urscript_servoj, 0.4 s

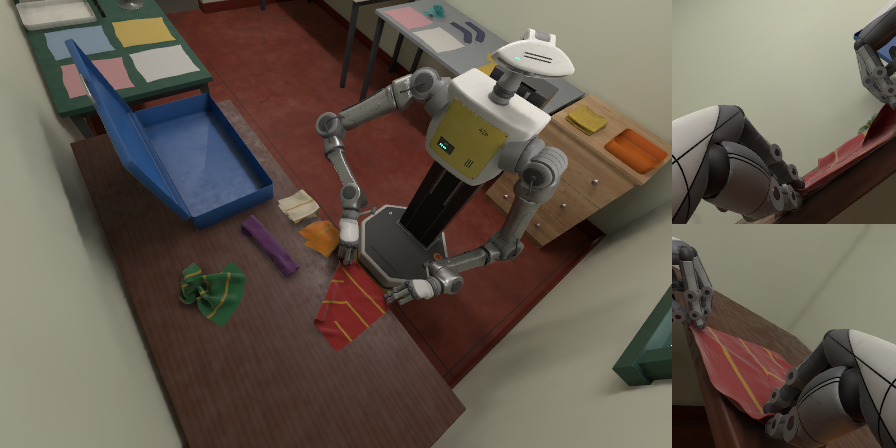R joints 40 40 -69 108 -3 -34 62, 616 8 813, 35 33 -88, 64 60 47, 0, tips 17 40 135, 27 54 136, 8 54 136, -11 47 61. L joints -7 19 -19 107 -15 -1 31, 594 200 798, 77 -29 -56, -53 20 -83, 0, tips 17 -43 136, 27 -54 136, 6 -53 136, -11 -46 60. Torso joints 678. Base. Camera 1053 237 1776, -44 -32 -84, -74 66 14
servoj([0.6985, 0.6990, -1.2107, 1.8888, -0.0595, -0.5854, 1.0876]) # right
rq_move(255) # right
set_thumb([0.017, 0.040, 0.135]) # right
set_index([0.027, 0.054, 0.136]) # right
set_middle([0.008, 0.054, 0.136]) # right
set_ring([-0.011, 0.047, 0.061]) # right
servoj([-0.1191, 0.3306, -0.3356, 1.8632, -0.2646, -0.0178, 0.5336]) # left
rq_move(255) # left
set_thumb([0.017, -0.043, 0.136]) # left
set_index([0.027, -0.054, 0.136]) # left
set_middle([0.006, -0.053, 0.136]) # left
set_ring([-0.011, -0.046, 0.060]) # left
set_torso([0.678])
set_base([0.000, 0.000, 0.0000])

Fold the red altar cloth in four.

servoj([0.7203, 0.7031, -1.1969, 1.9388, -0.0430, -0.6529, 1.0970]) # right
set_thumb([0.019, 0.058, 0.129]) # right
set_index([0.024, 0.045, 0.133]) # right
set_middle([0.006, 0.045, 0.132]) # right
set_ring([-0.011, 0.046, 0.060]) # right
servoj([-0.0802, 0.4042, -0.3584, 1.9428, -0.2421, -0.1475, 0.5847]) # left
set_thumb([0.019, -0.058, 0.131]) # left
set_index([0.024, -0.046, 0.132]) # left
set_middle([0.006, -0.046, 0.133]) # left
set_base([0.000, 0.000, -0.0001])
